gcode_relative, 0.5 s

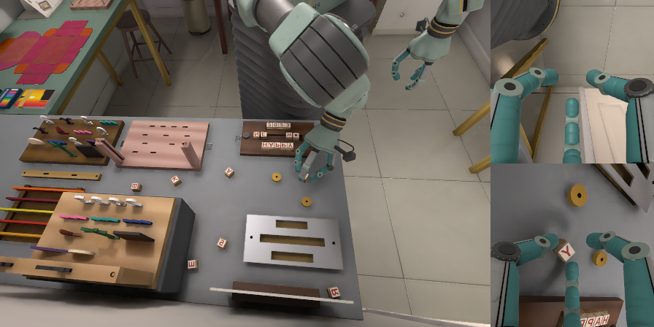R 380 -319 36, 15 -60 -79, -74 -59 31, 39, tips 0 -27 147, 24 14 147, -24 14 147. L 380 120 109, 0 0 -100, 25 97 0, 39, tips 0 27 147, 24 -13 147, -23 -14 147. Base. Camera 525 -612 640, -41 27 -87, 64 77 -7

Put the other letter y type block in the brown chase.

T1 G91 G1 X1.2 Y-0.5 Z-6.0 A0.0 B0.0 C0.0 S24.1
T1 M100 (thumb) 0.0 8.5 -2.0
T1 M100 (index) -8.6 -5.4 -2.3
T1 M100 (middle) 8.3 -5.5 -2.3
T2 G91 G1 X0.0 Y0.0 Z0.0 A0.0 B0.0 C0.0 S38.2
